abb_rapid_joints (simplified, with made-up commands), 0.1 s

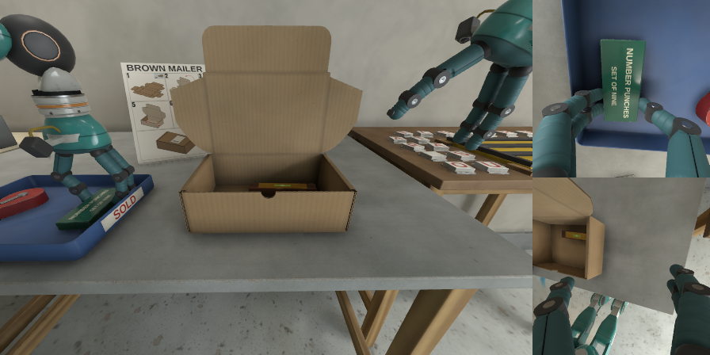R joints 76 83 -52 109 -79 71 -55, 490 -250 162, 16 34 -93, 17 -94 -31, 126, tips 0 -75 145, 12 75 147, -12 74 147. L joints 83 70 -76 91 -92 74 134, 520 313 24, 1 0 -100, -7 100 0, 45, tips 0 31 145, 12 -31 146, -12 -30 147. Torso joints 448. Base. Head 0 26. Camera 197 0 220, 90 0 -44, 0 -100 0
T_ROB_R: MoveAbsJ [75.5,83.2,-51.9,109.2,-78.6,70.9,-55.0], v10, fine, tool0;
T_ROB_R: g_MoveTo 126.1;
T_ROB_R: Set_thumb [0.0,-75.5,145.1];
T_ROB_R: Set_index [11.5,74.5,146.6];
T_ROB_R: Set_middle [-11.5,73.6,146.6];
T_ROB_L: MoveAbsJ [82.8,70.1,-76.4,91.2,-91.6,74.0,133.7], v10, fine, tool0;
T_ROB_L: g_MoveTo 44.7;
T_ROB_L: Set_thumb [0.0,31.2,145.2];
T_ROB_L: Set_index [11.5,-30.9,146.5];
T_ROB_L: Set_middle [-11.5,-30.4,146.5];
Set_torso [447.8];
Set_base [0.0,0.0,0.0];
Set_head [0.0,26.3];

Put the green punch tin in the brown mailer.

T_ROB_R: MoveAbsJ [75.5,83.3,-51.9,109.3,-78.6,70.9,-55.0], v10, fine, tool0;
T_ROB_R: Set_thumb [0.0,-74.5,145.6];
T_ROB_R: Set_index [11.5,74.4,146.7];
T_ROB_R: Set_middle [-11.5,73.2,146.3];
T_ROB_L: MoveAbsJ [84.1,71.1,-75.7,92.2,-90.6,75.8,133.9], v60, fine, tool0;
T_ROB_L: g_MoveTo 29.7;
T_ROB_L: Set_thumb [0.0,15.2,141.3];
T_ROB_L: Set_index [11.5,-18.2,143.6];
T_ROB_L: Set_middle [-11.5,-17.4,143.5];
Set_head [-0.1,26.3];
